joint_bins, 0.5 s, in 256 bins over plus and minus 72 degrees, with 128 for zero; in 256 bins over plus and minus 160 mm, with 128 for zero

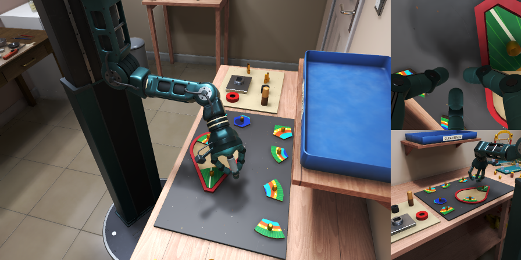R joints -28 -8 95 -43 -58 -99, 413 103 68, 25 11 -96, -82 56 -15, 21, tips 0 -19 152, 16 9 152, -16 9 153. Torso joints 836. Base. Camera 763 -339 723, -57 49 -66, 69 72 -6

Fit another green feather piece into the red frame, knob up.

125 163 85 120 116 156 37 128 128 128 128 128 128 128 128 128 128 128 128 128
